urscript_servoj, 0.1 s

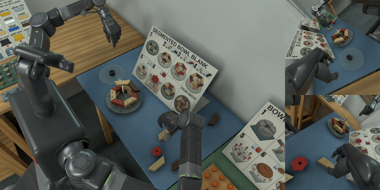R joints 91 63 -82 108 117 -69 -51, 422 -201 49, 0 0 -100, -3 100 0, 22, tips 15 22 124, 15 73 125, 6 44 74, -10 40 66, -21 39 59. L joints 119 61 -101 76 134 -90 -72, 486 342 163, 0 1 -100, 1 100 1, 22, tips 15 -21 124, 15 -73 125, 7 -44 74, -10 -40 66, -21 -39 59. Torso joints 214. Base. Camera 59 -530 931, 36 50 -79, 80 -59 -1
servoj([1.5945, 1.0953, -1.4300, 1.8858, 2.0359, -1.2016, -0.8968]) # right
rq_move(197) # right
set_thumb([0.015, 0.022, 0.124]) # right
set_index([0.015, 0.073, 0.125]) # right
set_middle([0.006, 0.044, 0.074]) # right
set_ring([-0.010, 0.040, 0.066]) # right
set_little([-0.021, 0.039, 0.059]) # right
servoj([2.0779, 1.0643, -1.7639, 1.3235, 2.3304, -1.5788, -1.2630]) # left
rq_move(197) # left
set_thumb([0.015, -0.021, 0.124]) # left
set_index([0.015, -0.073, 0.125]) # left
set_middle([0.007, -0.044, 0.074]) # left
set_ring([-0.010, -0.040, 0.066]) # left
set_little([-0.021, -0.039, 0.059]) # left
set_torso([0.214])
set_base([0.000, 0.000, 0.0000])

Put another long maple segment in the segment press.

servoj([1.5803, 1.0927, -1.4341, 1.8823, 2.0273, -1.1900, -0.9051]) # right
rq_move(198) # right
set_thumb([0.015, 0.021, 0.124]) # right
set_index([0.015, 0.072, 0.125]) # right
rq_move(198) # left
set_thumb([0.015, -0.022, 0.125]) # left
set_index([0.015, -0.072, 0.125]) # left
set_middle([0.006, -0.044, 0.074]) # left
set_base([0.000, 0.000, -0.0001])
